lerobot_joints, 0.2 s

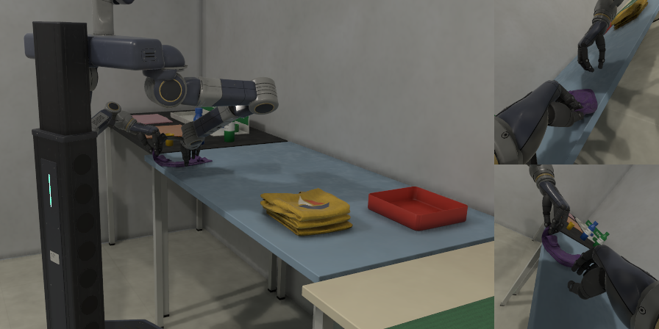R joints 27 82 -128 111 -17 -40 107, 419 52 48, 28 32 -91, 61 67 42, 20, tips 15 29 124, 21 64 125, 4 65 125, -13 65 122, -28 67 109. L joints 81 20 -57 98 76 -90 -69, 425 227 47, 19 -34 -92, -47 79 -39, 0, tips 14 -39 125, 22 -51 126, 4 -50 126, -12 -47 121, -27 -49 109. Torso joints 546. Base. Camera -1016 -1417 564, 75 61 -25, 64 -77 2
{"right_j1.pos": 26.7, "right_j2.pos": 81.8, "right_j3.pos": -128.2, "right_j4.pos": 111.5, "right_j5.pos": -17.1, "right_j6.pos": -40.5, "right_j7.pos": 106.5, "right_grip.pos": 21, "right_thumb_x.pos": 15.2, "right_thumb_y.pos": 29.3, "right_thumb_z.pos": 124.4, "right_index_x.pos": 21.0, "right_index_y.pos": 64.5, "right_index_z.pos": 125.2, "right_middle_x.pos": 4.1, "right_middle_y.pos": 64.8, "right_middle_z.pos": 125.5, "right_ring_x.pos": -12.8, "right_ring_y.pos": 64.9, "right_ring_z.pos": 121.9, "right_little_x.pos": -27.6, "right_little_y.pos": 66.8, "right_little_z.pos": 109.3, "left_j1.pos": 81.0, "left_j2.pos": 20.4, "left_j3.pos": -57.1, "left_j4.pos": 97.8, "left_j5.pos": 76.4, "left_j6.pos": -90.5, "left_j7.pos": -68.8, "left_grip.pos": 0, "left_thumb_x.pos": 14.3, "left_thumb_y.pos": -39.4, "left_thumb_z.pos": 125.5, "left_index_x.pos": 21.5, "left_index_y.pos": -51.2, "left_index_z.pos": 125.9, "left_middle_x.pos": 4.0, "left_middle_y.pos": -49.9, "left_middle_z.pos": 126.3, "left_ring_x.pos": -12.5, "left_ring_y.pos": -47.2, "left_ring_z.pos": 121.2, "left_little_x.pos": -27.2, "left_little_y.pos": -49.4, "left_little_z.pos": 109.4, "t1.pos": 546.0, "forward.pos": 0.0, "left.pos": 0.0, "turn_left.pos": 0.0}

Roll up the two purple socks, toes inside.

{"right_j1.pos": 26.7, "right_j2.pos": 81.8, "right_j3.pos": -128.2, "right_j4.pos": 111.5, "right_j5.pos": -17.1, "right_j6.pos": -40.5, "right_j7.pos": 106.5, "right_grip.pos": 21, "right_thumb_x.pos": 15.2, "right_thumb_y.pos": 29.1, "right_thumb_z.pos": 124.4, "right_index_x.pos": 21.2, "right_index_y.pos": 64.7, "right_index_z.pos": 125.7, "right_middle_x.pos": 4.1, "right_middle_y.pos": 64.9, "right_middle_z.pos": 125.5, "right_ring_x.pos": -12.7, "right_ring_y.pos": 65.0, "right_ring_z.pos": 121.1, "right_little_x.pos": -27.8, "right_little_y.pos": 66.4, "right_little_z.pos": 109.5, "left_j1.pos": 77.9, "left_j2.pos": 23.2, "left_j3.pos": -58.3, "left_j4.pos": 100.5, "left_j5.pos": 72.5, "left_j6.pos": -90.0, "left_j7.pos": -62.8, "left_grip.pos": 0, "left_thumb_x.pos": 18.7, "left_thumb_y.pos": -72.2, "left_thumb_z.pos": 110.6, "left_index_x.pos": 19.2, "left_index_y.pos": -33.6, "left_index_z.pos": 118.7, "left_middle_x.pos": 4.8, "left_middle_y.pos": -41.0, "left_middle_z.pos": 121.5, "left_ring_x.pos": -12.5, "left_ring_y.pos": -47.0, "left_ring_z.pos": 121.1, "left_little_x.pos": -27.1, "left_little_y.pos": -49.4, "left_little_z.pos": 109.4, "t1.pos": 546.1, "forward.pos": 0.2, "left.pos": 0.1, "turn_left.pos": 0.0}
